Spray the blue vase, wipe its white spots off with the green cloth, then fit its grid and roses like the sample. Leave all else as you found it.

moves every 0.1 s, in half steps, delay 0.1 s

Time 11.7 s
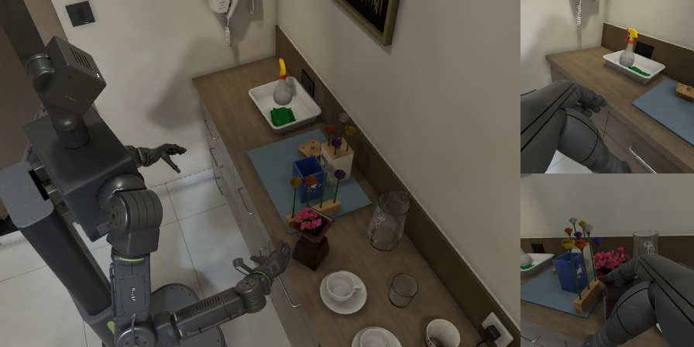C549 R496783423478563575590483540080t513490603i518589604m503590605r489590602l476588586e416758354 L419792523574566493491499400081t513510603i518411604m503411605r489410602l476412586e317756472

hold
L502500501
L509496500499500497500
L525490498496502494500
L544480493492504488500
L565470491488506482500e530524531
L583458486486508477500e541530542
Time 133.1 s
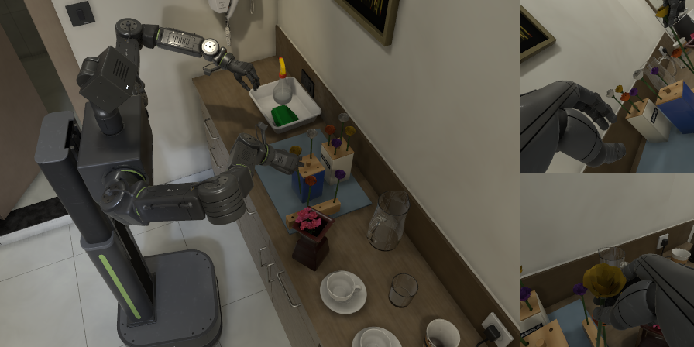C549 R520757490535575556587497451001t513532605i520545605m505546605r492534553l482533548e471700408 L484760580544587475424550542024t512479605i520442605m505443605r492466555l482467550e376719609

R549420569494456504500
R557432569494456504500
R561448570491456505500
R564462569494456504500
R563480566494456504500
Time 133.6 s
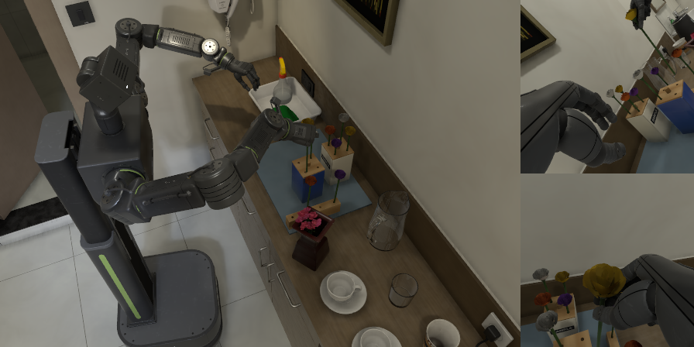C549 R530743504514580559598499480001t513532605i520545605m505546605r492534553l482533548e470694414 L484760580544587476424550542024t512479605i520442605m505443605r492466555l482467550e376719609

R561496561495456502500
R550510550495462502500
R538518538497470501500
R523516523499482502500
R509510510
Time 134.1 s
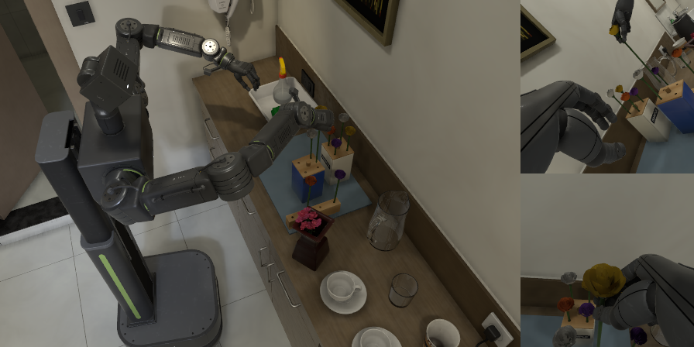C549 R540743516496582557600501506001t513532605i520545605m505546605r492534553l482533548e475701426 L485760580543587476424550542024t512479605i520442605m505443605r492466555l482467550e376719609

hold
hold
hold
hold
R502508496
R505514493
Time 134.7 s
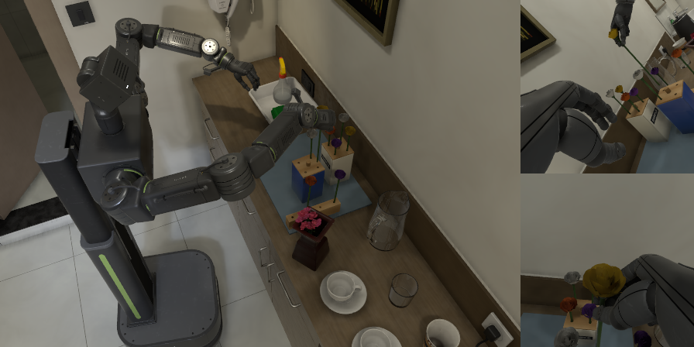C549 R541744517494582557600501509001t513532605i520545605m505546605r492534553l482533548e476704428 L484760580544587475424550542024t512479605i520442605m505443605r492466555l482467550e376719609

R505522493
R502524494
R500524496
R497524497
R496526498
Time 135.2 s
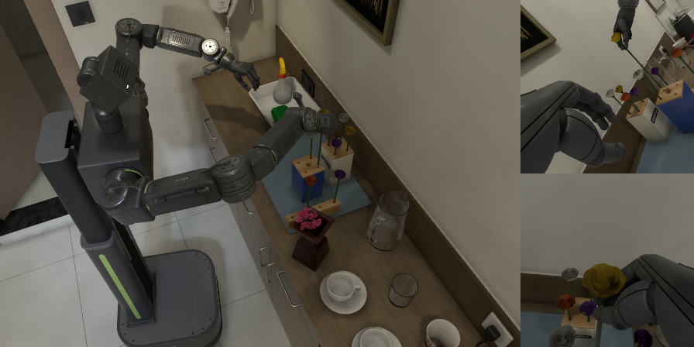C549 R542748516494582557600501508001t513532605i520545605m505546605r492534553l482533548e476706428 L484760580544587475424550542024t512479605i520442605m505443605r492466555l482467550e376719609

R496530498
R497522497
R497514497
hold
hold
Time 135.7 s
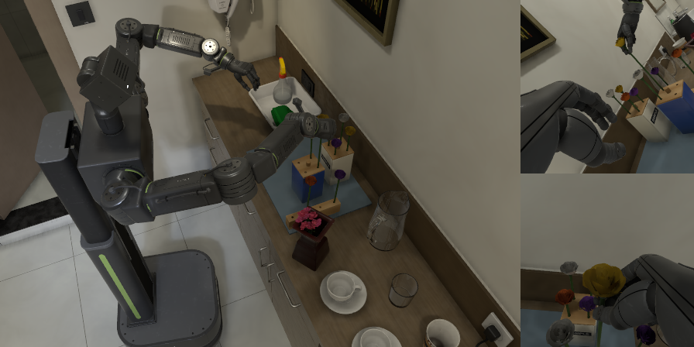C549 R542753516494582557600501508001t513532605i520545605m505546605r492534553l482533548e477708428 L484760580544587475424550542024t512479605i520442605m505443605r492466555l482467550e376719609

hold
R497518497
R497540497
R497570497
R497588497e508534512
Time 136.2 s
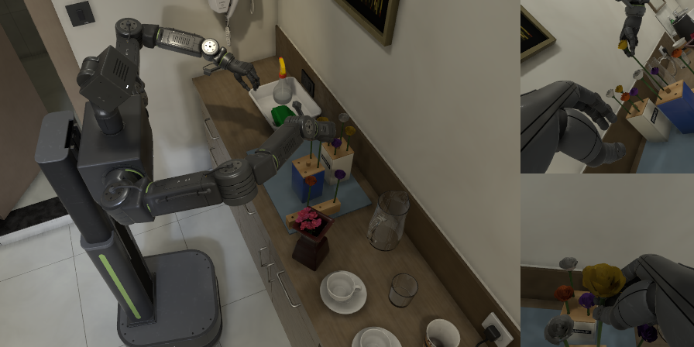C549 R542757516494582557600501508001t513532605i520545605m505546605r492534553l482533548e477709428 L484760580544587475424550542024t512479605i520442605m505443605r492466555l482467550e376719609

R497602497
R495604496
R495596496
R495584496
R497568497e505548509
